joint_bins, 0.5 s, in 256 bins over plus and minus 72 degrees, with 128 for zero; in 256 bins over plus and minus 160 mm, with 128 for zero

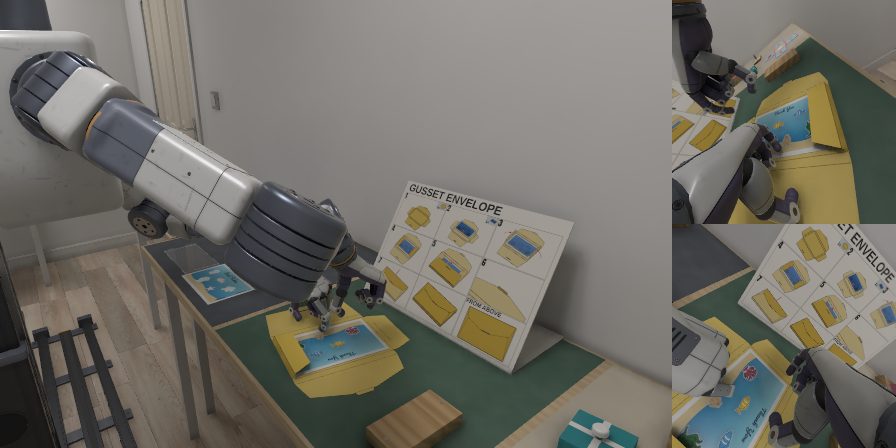R joints 44 61 -75 113 31 -60 66, 478 -266 83, -11 0 -99, 99 -2 -11, 37, tips 15 11 114, 15 83 114, 6 44 75, -9 40 66, -21 39 60. L joints 28 3 -59 76 43 -54 -29, 442 -147 6, 2 -4 -100, -21 98 -5, 37, tips 15 -11 113, 15 -83 114, 6 -44 74, -10 -40 66, -21 -39 60. Torso joints 808. Base. Camera -2 -882 547, 54 77 -34, 81 -58 -2

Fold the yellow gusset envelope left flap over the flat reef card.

140 100 127 76 160 129 91 100 128 128 128 128 128 128 128 128 128 128 128 128 128 128 128 128 128 128 129 128 128 128 102 128 128 128 128 129 128 128 128 128 128 128 128 128 128 128 127 128 128 128
